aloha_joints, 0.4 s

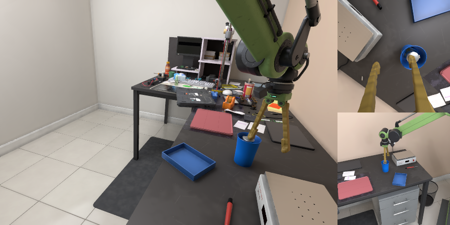R joints 83 45 122 -4 90 -3, 127 -844 114, -8 -1 -100, 98 18 -8, 87. Torso joints 182. Camera -157 -332 385, 81 -45 -37, -46 -89 7
[1.451, 0.788, 2.121, -0.069, 1.565, -0.058, 0.90, 0.182]

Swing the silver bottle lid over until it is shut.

[1.439, 0.772, 2.099, -0.069, 1.566, -0.046, 0.99, 0.182]
